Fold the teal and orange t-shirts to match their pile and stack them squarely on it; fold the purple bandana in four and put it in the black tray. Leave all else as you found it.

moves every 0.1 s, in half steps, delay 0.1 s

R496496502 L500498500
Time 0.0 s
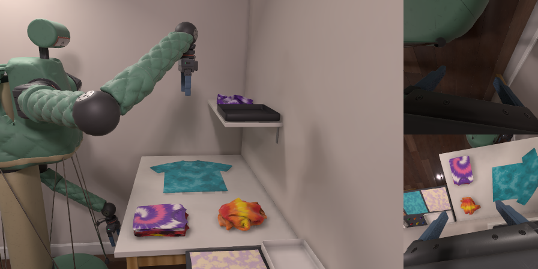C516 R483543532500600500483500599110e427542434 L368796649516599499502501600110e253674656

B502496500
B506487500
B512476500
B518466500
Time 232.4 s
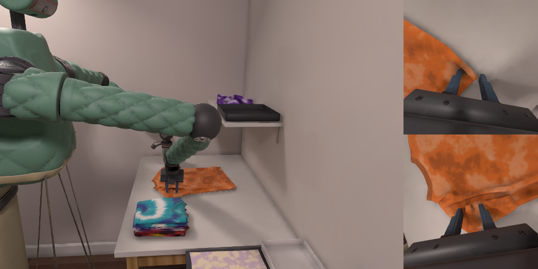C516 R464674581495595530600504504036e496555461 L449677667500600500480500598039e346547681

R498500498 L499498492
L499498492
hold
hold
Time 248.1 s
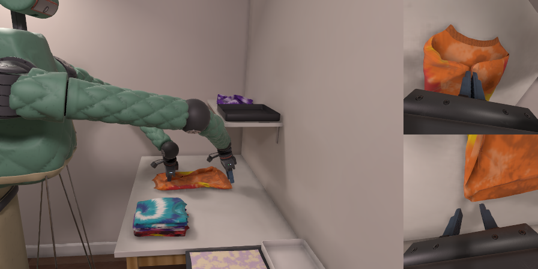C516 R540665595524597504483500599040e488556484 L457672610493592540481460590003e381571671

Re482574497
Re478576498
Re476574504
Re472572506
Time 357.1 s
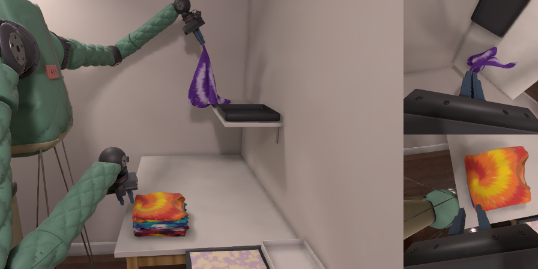C516 R430641493508592539598486512026e397613351 L500490656553584511423553464001e367509681

L461458485503506492500
L461468485503504490500
L459478483503504492500
L457488483502504494500
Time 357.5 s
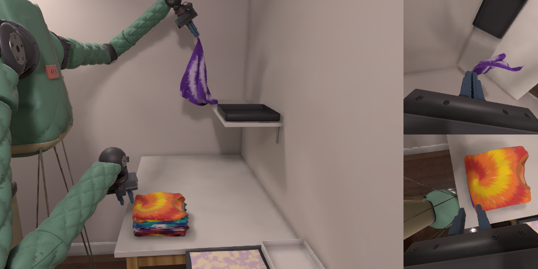C516 R430641493508592539598486512026e397613351 L492482654559580511426559468001e358507682

L452492480e452486504
L446496476
L442496472
L442498470
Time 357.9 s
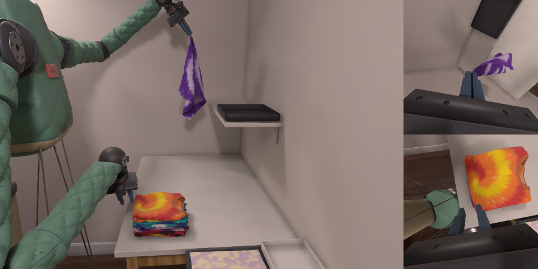C516 R430641493508592539598486512026e397613351 L481482650561579510427561470001e346504683

L445496468
L447496468
L452498470
L455498469
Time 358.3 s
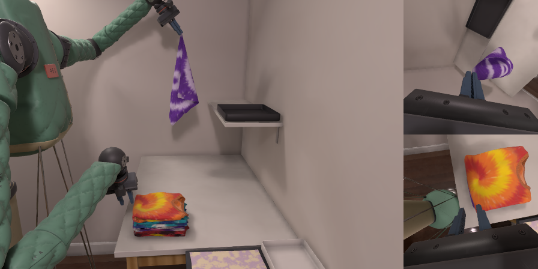C516 R430641493508592539598486512026e397613351 L470482644561579510427561469001e336501682

L459504467
L463512467
L463522467
L467530466
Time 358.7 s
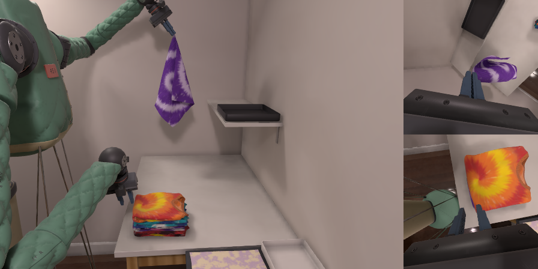C516 R430641493508592539598486512026e397613351 L462484637561579511427561470001e327498681

L469540464
L473542464
L477540468
L484534473
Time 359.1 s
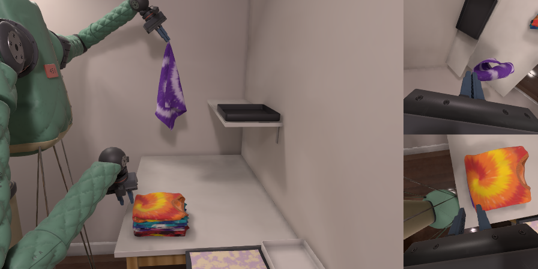C516 R430641493508592539598486512026e397613351 L456493630561579511427561469001e318495679

L488526477
L491516485
L493508490
hold
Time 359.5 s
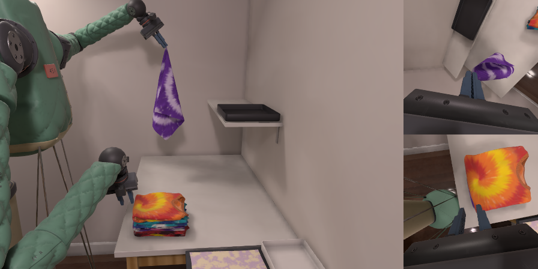C516 R430641493508592539598486512026e397613351 L454499627561579510427561469001e315494679

hold
hold
hold
hold
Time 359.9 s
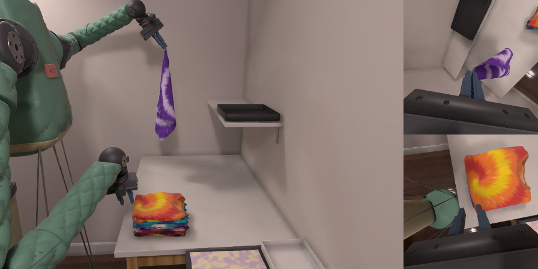C516 R430641493508592539598486512026e397613351 L454499627561579510427561469001e315494678

hold
hold
hold
hold
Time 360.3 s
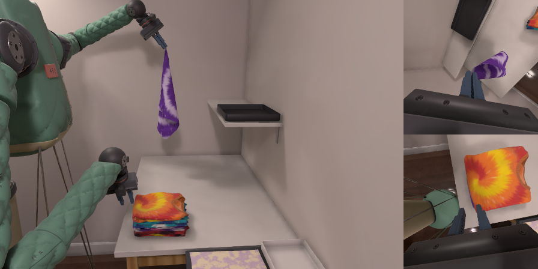C516 R430641493508592539598486512026e397613351 L454499627561579510427561469001e315494679

hold
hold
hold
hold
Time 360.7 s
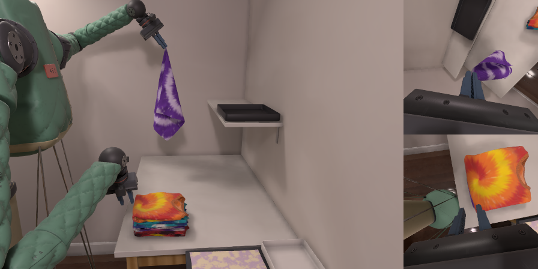C516 R430641493508592539598486512026e397613351 L454499627561579510427561469001e315494679

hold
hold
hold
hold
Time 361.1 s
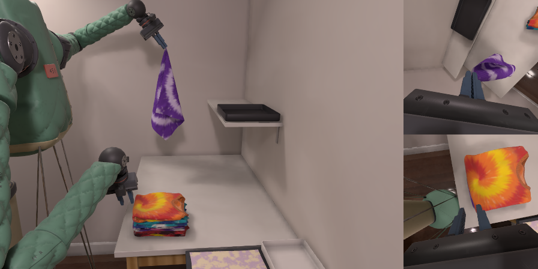C516 R430641493508592539598486512026e397613351 L454499627561579510427561469001e315494679

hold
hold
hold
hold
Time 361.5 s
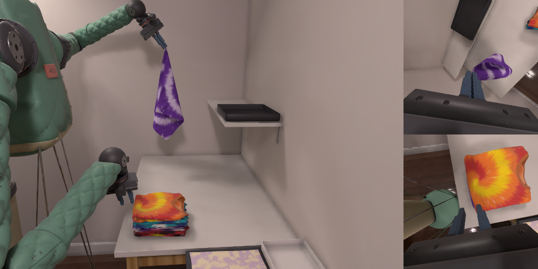C516 R430641493508592539598486512026e397613351 L454499627561579510427561469001e315494679

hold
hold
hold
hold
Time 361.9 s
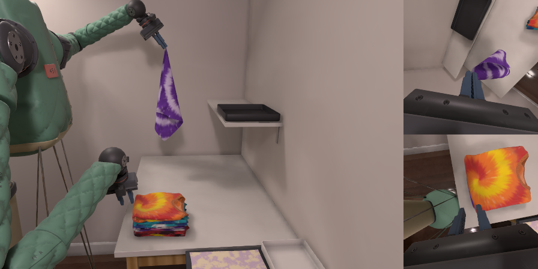C516 R430641493508592539598486512026e397613351 L454499627561579510427561469001e315494679

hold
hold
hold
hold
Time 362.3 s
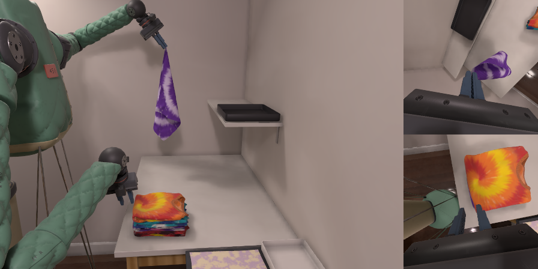C516 R430641493508592539598486512026e397613351 L454499627561579510427561469001e315494679

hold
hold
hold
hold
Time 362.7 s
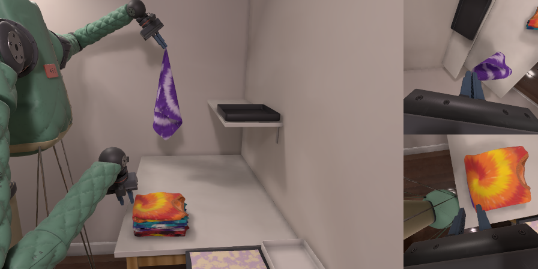C516 R430641493508592539598486512026e397613351 L454499627561579510427561469001e315494679

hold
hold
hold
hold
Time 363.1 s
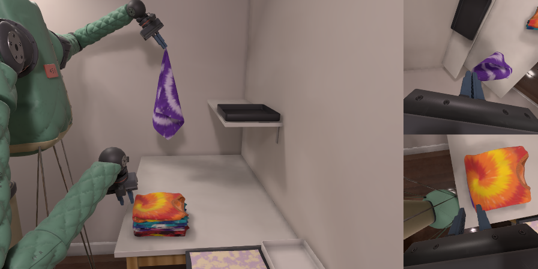C516 R430641493508592539598486512026e397613351 L454499627561579510427561469001e315494679

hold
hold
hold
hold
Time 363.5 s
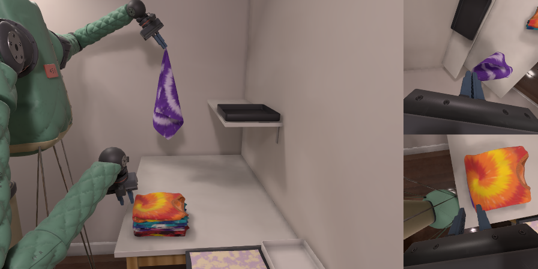C516 R430641493508592539598486512026e397613351 L454499627561579510427561469001e315494679

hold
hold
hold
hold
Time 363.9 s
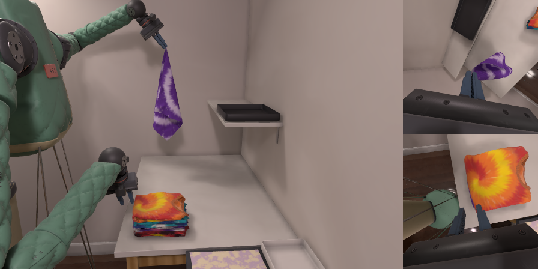C516 R430641493508592539598486512026e397613351 L454499627561579510427561469001e315494679

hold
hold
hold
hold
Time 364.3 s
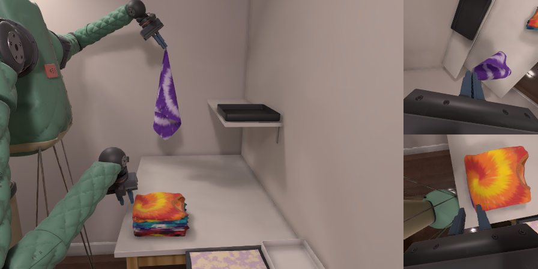C516 R430641493508592539598486512026e397613351 L454499627561579510427561469001e315494679

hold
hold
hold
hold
